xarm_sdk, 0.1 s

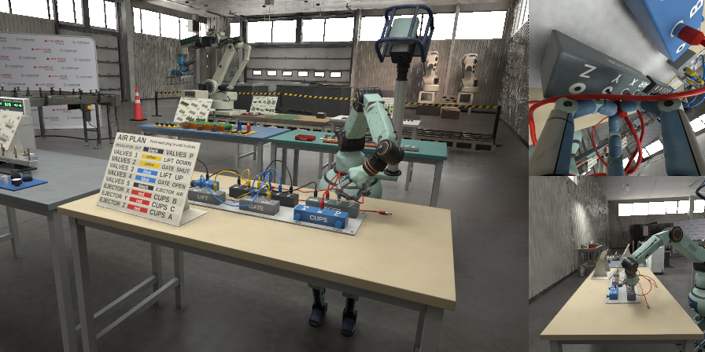R 501 82 82, -9 -66 -74, 11 -75 66, 9, tips 0 -9 129, 13 7 133, -13 4 133. Base. Camera 1881 385 510, -88 -40 -25, -42 91 3
arm.set_servo_cartesian([501.1, 82.2, 82.1, 138.5, 8.0, 1.0])
arm.set_gripper_position(51)
arm.move_thumb(0.0, -8.7, 129.3)
arm.move_index(12.6, 6.8, 133.1)
arm.move_middle(-13.2, 4.3, 133.3)
base.move(0.0, 0.0, 0.0)

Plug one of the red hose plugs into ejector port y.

arm.set_servo_cartesian([501.1, 82.0, 81.1, 138.5, 8.1, 1.0])
arm.set_gripper_position(0)
arm.move_thumb(0.0, -8.8, 129.1)
arm.move_index(4.1, 2.1, 127.4)
arm.move_middle(-3.9, 2.1, 127.6)
base.move(0.0, -0.2, 0.0)
